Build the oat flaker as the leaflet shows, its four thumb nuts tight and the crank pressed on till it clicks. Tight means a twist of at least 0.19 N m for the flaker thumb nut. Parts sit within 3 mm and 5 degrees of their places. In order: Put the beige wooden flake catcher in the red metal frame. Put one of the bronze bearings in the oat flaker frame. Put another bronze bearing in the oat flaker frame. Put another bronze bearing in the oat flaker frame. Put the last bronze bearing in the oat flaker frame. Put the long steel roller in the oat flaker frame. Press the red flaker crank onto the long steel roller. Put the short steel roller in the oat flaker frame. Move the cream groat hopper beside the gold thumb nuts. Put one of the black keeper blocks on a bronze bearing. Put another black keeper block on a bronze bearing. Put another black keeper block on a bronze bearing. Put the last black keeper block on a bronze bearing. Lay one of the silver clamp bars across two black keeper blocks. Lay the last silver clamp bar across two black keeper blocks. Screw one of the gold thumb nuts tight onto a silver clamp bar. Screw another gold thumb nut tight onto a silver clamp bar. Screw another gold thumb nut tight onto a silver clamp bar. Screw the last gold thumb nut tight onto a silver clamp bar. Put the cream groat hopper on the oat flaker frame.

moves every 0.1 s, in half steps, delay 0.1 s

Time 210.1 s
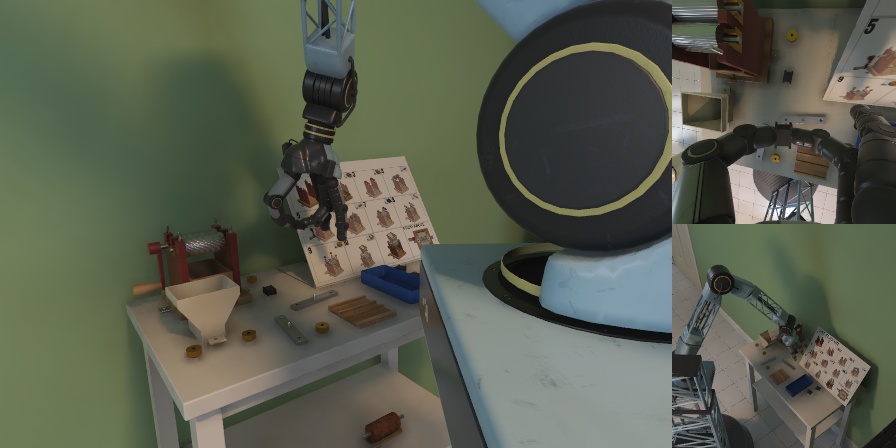C512 R473543467470595505577521560014t500479657i530595677m500517659r470596676e502397381

R393484548501508509500
R394488552501506509500
R397496550501504509500
R410504548501504506500
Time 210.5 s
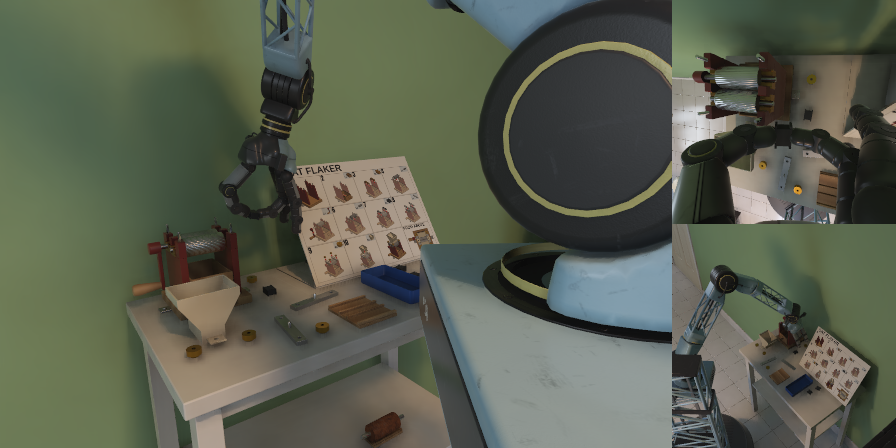C512 R449540478465594507579525556014t500479657i530594676m500517659r470595676e493405385

R437514536501504506500
R464524522
R486518511
R496508505
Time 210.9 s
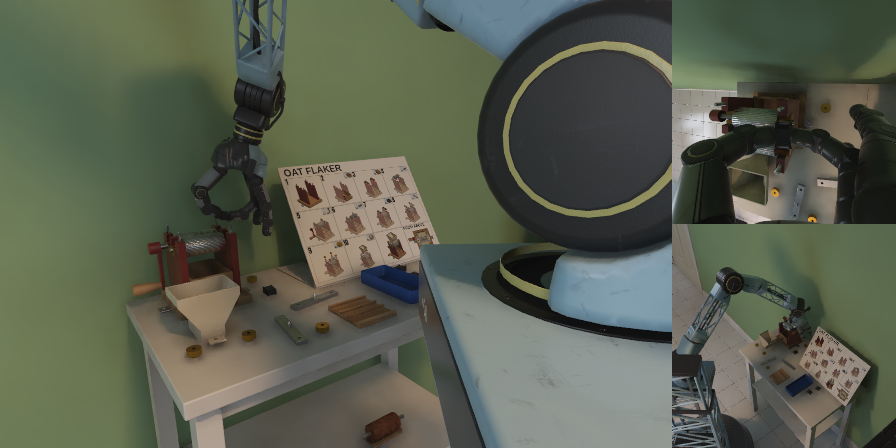C512 R436544485463593507579527555014t500479657i530594676m500517659r470595676e488411390

R500502500
hold
R500500500
hold
